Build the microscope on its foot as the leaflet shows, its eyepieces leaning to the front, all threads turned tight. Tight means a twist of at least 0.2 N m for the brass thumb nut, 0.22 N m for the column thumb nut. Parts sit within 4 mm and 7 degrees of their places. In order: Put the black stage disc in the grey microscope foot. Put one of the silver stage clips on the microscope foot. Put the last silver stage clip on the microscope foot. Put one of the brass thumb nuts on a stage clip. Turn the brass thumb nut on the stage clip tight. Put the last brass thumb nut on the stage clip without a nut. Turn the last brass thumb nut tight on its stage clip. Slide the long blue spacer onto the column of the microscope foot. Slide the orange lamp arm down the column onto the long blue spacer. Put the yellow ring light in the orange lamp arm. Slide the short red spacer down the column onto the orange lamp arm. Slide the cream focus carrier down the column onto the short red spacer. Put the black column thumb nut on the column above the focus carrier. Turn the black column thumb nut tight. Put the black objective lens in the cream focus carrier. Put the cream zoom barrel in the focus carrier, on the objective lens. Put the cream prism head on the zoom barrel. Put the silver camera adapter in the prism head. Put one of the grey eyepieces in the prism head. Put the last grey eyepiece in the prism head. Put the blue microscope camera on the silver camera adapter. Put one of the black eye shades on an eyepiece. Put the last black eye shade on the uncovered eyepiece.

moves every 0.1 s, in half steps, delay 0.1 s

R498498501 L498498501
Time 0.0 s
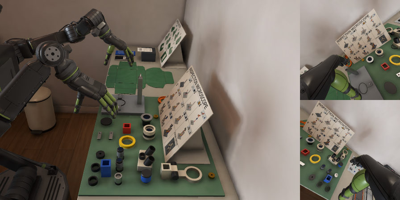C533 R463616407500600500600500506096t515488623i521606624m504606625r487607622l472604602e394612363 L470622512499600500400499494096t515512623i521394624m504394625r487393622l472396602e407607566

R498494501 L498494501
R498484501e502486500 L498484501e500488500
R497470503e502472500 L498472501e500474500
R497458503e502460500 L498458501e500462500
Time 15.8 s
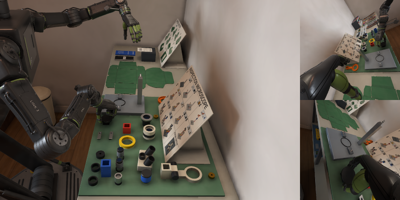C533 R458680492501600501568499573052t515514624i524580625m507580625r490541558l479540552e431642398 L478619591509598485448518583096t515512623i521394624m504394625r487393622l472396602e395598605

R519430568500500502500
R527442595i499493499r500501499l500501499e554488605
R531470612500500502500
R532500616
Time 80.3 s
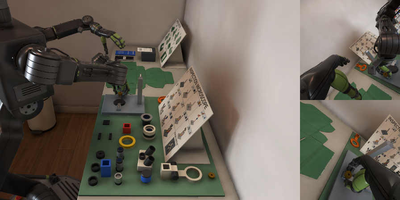C533 R469681546500600500599500517030t515525624i523569625m506570625r491540563l478540558e475616473 L456633582544587476424550541096t515512623i521394624m504394625r487393622l472396602e354617570

R499498498502388500500r500500502
R499498498501386502500e563466432
R500498498500386502500
R500496498502398500500r499501501e540460454
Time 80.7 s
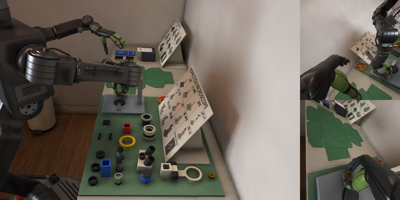C533 R469681546500600500552500585030t515525624i524570625m506570625r491540565l478539559e489609459 L455633583544587476424550541096t515512623i521394624m504394625r487393622l472396602e354616570

R500498498502412500500
R500498498500420502500t500502500i500498500m500498500e513446499
R502496500500434502500t500503500
R501494502501450502500t500501500
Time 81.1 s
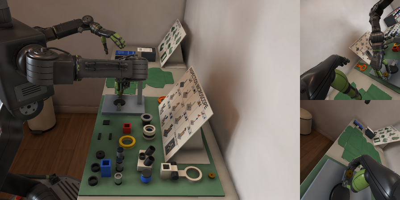C533 R469681545500600500496500600028t515526624i524568625m506568625r490540566l478540559e492598457 L456633583544587476424550541096t515512623i521394624m504394625r487393622l472396602e354616570

R502496500502458500500t500505499i500497499m500498499
R502496500502458500500t500499500i500499500m501500500
R499496498500458500500t500504499i500497499m500498499e498544489
R497498495500464500500t501509498i499496499m500496499r500500497l501500498
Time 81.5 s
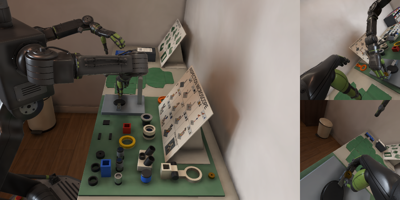C533 R469681546500600500462500593023t515528623i524566625m506567624r490540566l478540559e492600457 L456633583544587476423550540096t515512623i521394624m504394625r487393622l472396602e354617570

Rt502516496i499492498m499492498
R500496498502494500500l501501497
Rt501513496i499493498m500493498r500500497
R500498500500510500500t500514496i499492498m500493497l501500498
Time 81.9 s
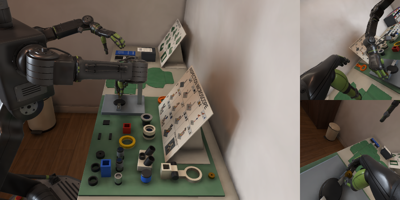C533 R469681546500600501457499590018t516531623i523564624m506564624r490540562l479540556e492604456 L456633583544587476424550541096t515512623i521394624m504394625r487393622l472396602e354617570

R500498498498528500500t500515495m500492497r500500497l500500498
R500498498500542500500t500516495i499492498r500501497l500500498e504480501
R500498498500548498500t501517495i499492498l500500498e502510490
R500498498500550498500m500492497r500501497l500501498e500536482
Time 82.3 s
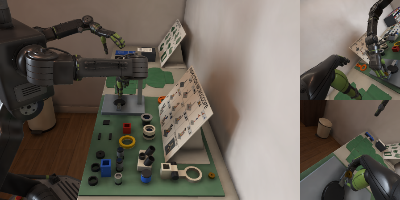C533 R469681546500600500487500599017t515531623i523563625m506564624r490541559l478540554e492601455 L455633583544587476424550541096t515512623i521394624m504394625r487393622l472396602e354617570

R500498498500558500500l500501498
R502498499500570500500
R502498499500580498500m499491497r500501499l500501498
R502498499500592498500
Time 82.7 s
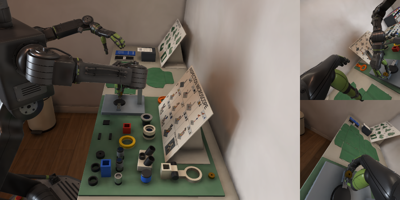C533 R468681546500600500539500592017t515531624i524563625m506564625r490542557l478542551e490610454 L455633583544587476424550540096t515512623i521394624m504394625r487393622l472396602e354616570

R502498499502604499500
R502498499500612498500r500501499e445536561
R503496497500614500500
R503496497500614500500
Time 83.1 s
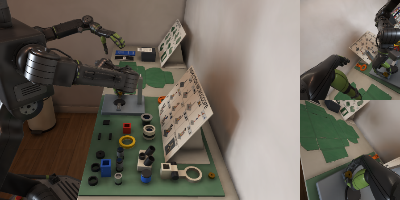C533 R469681546499600502594500534017t515531624i524562625m506564625r490543556l478542551e480619466 L455633583544587476424550540096t515512623i521394624m504394625r487393622l472396602e354616570

R503498497498614500500e417520575
R501498494496612499500e416496579
R499498494498608500500t502517494i499494498m500493497e416476577
R500498492499576498500t500507498i499497499m500497499
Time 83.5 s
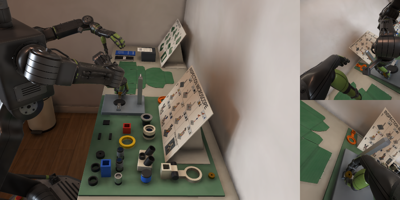C533 R469682547499600501593501463017t515531624i524562625m506564625r490543556l478542551e463619482 L455633583544587476423550540096t515512623i521394624m504394625r487393622l472396602e354616570

R500496492499534498500t500499500i500501500m500501500
Rt499497500i500502500m500502500
Rt499496500i500504500m500504500
hold
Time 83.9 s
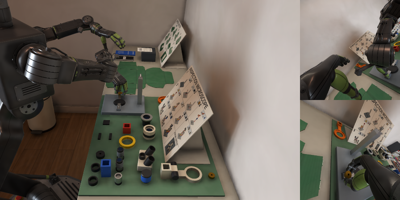C533 R469681546500600500586500449025t515526624i524566625m506567625r490543556l478542551e459618484 L456633582544587476424550541096t515512623i521394624m504394625r487393622l472396602e354616570

hold
hold
R498498500502498500500
R500498500502468500500t500499500i500501500r500499502l500499502e530494484
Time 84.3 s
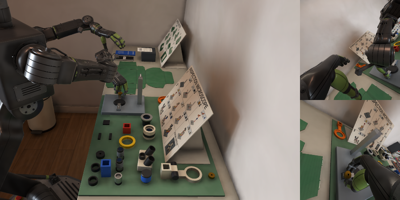C533 R469681546500600501588500452027t515526624i524567625m506568625r490543556l478542551e459618484 L455633583544587476424550540096t515512623i521394624m504394625r487393622l472396602e354616570

R502498499502424500500m500501500r500499504l500499503
R503498495500398500500i500502500r500497505l501498506
R501496494500390500500t500499500r500499506l501499503e582478439
R501498496500388500500l501498504
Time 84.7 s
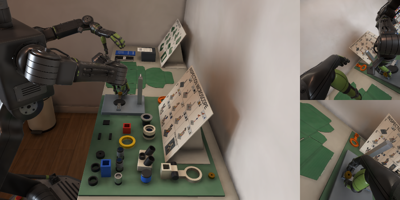C533 R469681546500600501597500525029t515525624i524569625m506569625r490540562l478540556e475616473 L456633582544587476424550541096t515512623i521394624m504394625r487393622l472396602e354616570

R499498498500386502500r500500504l501499503e571470434
R499498498500386502500e565464433
R500496498502388500500r500500502l500500502
R500498498502396500500e540462452
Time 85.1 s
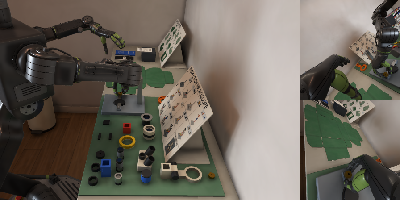C533 R469682545501600500546500589030t515525624i524569625m506569625r490540565l479539559e488608459 L455633583544587476424550540096t515512623i521394624m504394625r487393622l472396602e354617570

R500498498501410502500l500500501
R500496500501420502500t500501501i500499501m500499501e512448501
R500496500501432502500t501503500i500499500m500499500
R502494500502448500500t501510498i499496499m500495499r500500498l500500498
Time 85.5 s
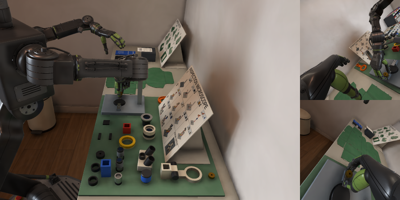C533 R469681545500600500492500600027t515526624i524568625m506568625r490540566l479539559e492598457 L456633583544587476424550541096t515512623i521394624m504394625r487393622l472396602e354616570

R502498500500458500500t500501500i500499500m500499500r500500499l500500499
R500496500500460500500r500500501l500500501
R498496500500458500500t500495502e498546489
R499498496500462500500
